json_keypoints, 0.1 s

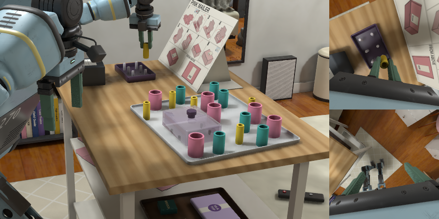R 360 -239 288, 0 0 -100, 0 -100 0, 110. L 196 797 133, 0 17 -99, 100 3 1, 21. Base. Camera 806 -1110 698, -25 89 -38, 96 28 2
{"right": {"points": [359.4, -239.4, 408.2, 359.6, -174.2, 288.3, 359.7, -304.2, 288.1]}, "left": {"points": [196.2, 776.5, 251.4, 216.7, 797.1, 133.2, 175.8, 796.1, 133.0]}, "base": [0.0, 0.0, 0.000]}

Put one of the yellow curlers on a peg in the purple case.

{"right": {"points": [359.7, -239.5, 408.2, 359.9, -174.5, 288.2, 359.9, -304.5, 288.1]}, "left": {"points": [161.3, 812.5, 250.3, 180.5, 833.7, 132.1, 142.0, 832.7, 132.0]}, "base": [0.0, -0.1, 0.000]}
